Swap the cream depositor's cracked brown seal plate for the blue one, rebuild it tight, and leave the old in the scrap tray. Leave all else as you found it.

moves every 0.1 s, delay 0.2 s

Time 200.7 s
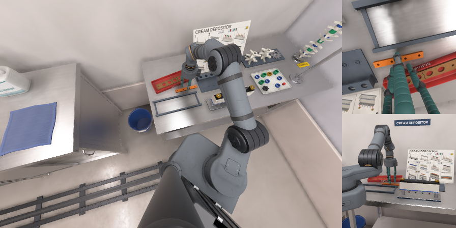C569 R531684379501600500430501429048e548578332

R500503500500500500473
hold
R501501501
hold
R500500500
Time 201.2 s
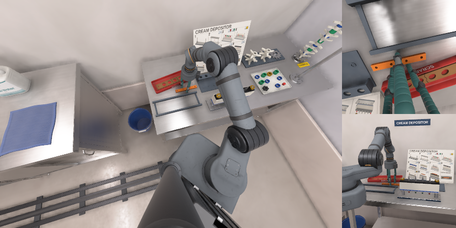C569 R531688379501600500430500429043e547581333

hold
hold
hold
hold
R501490499
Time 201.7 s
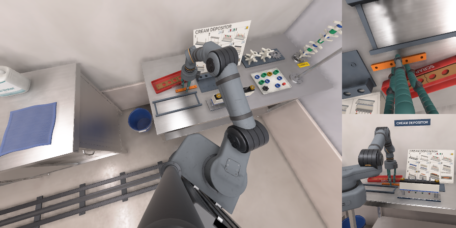C569 R531688379501600500430500429033e547581333

R504478498
R514467495
R525463491
R534463488
R538464486
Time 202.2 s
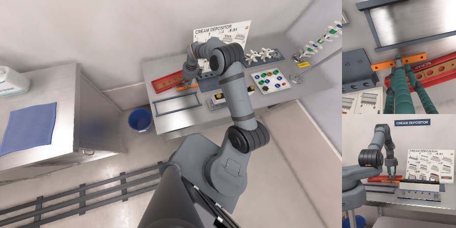C569 R534679378501600501430501429033e550574330

R540466486
R541468485e530481478
R543470485e530482477
R544470484
R545472485
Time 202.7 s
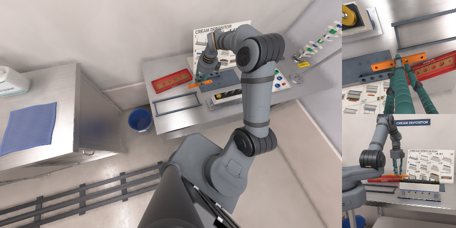C569 R554660371500600501430501429033e565560319

R545474484499501500500
R546475484
R546476484
R546478484
R547480484
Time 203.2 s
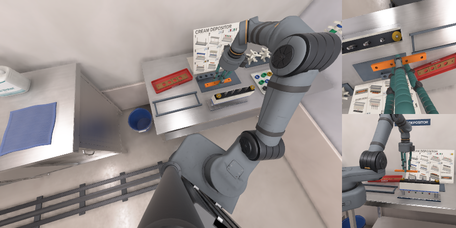C569 R580644361500600501429501429033e582549304

R546487484
R541494486
R527505490
R513513496
R504513499
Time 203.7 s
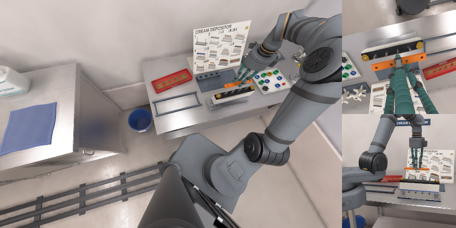C569 R602637353500600500429500429033e591547297

R501508500
R500505500
hold
R500501500
hold
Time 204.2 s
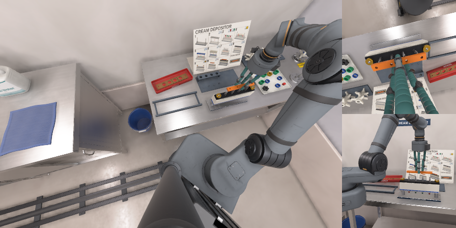C569 R606642352500600500429500430033e594548298

hold
R500501500
R500504501
R500510501
R500515500
R500516500
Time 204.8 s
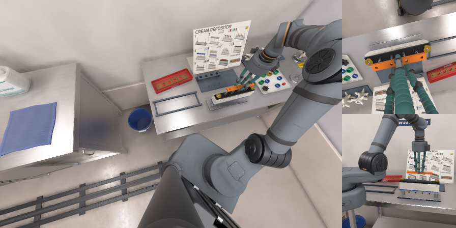C569 R606643352501600500429500430033e594548298

R500514500
R500510500
R500508500
hold
hold
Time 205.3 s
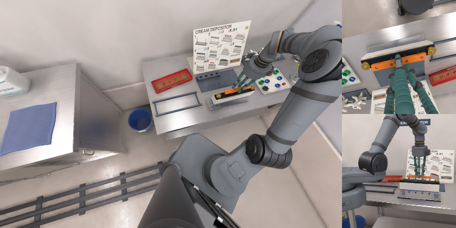C569 R606650352500600500429500430033e594551300

hold
R500502500500501500514
hold
R500502500500500500500
R500500500
hold
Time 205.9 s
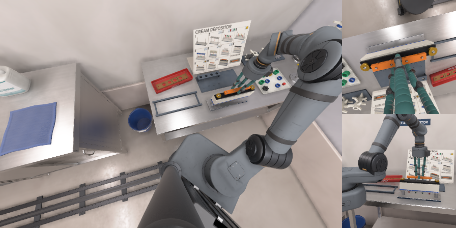C569 R606652352500600500428500430038e595551301

hold
R500493500
R500482499
R502470493500500500523
R504460483
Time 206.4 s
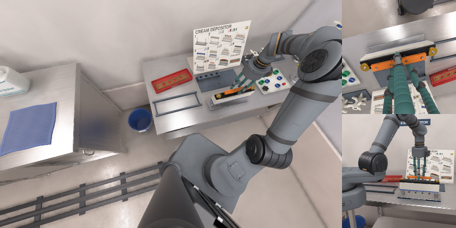C569 R606651352501600500429501430047e594550300

R507457476
R508461472
R507471475
R505484482
R503494489
